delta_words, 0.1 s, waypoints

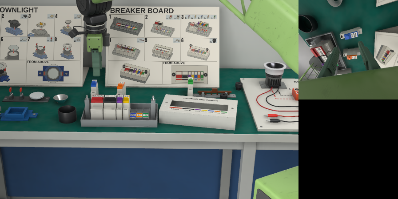R -175 637 1562, 0 100 0, 1 0 100, 55. Base. Camera 744, 0 43 90, 100 0 0

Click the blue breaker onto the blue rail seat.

R left 12 down 25 away 14 tipaway 0 B500500500
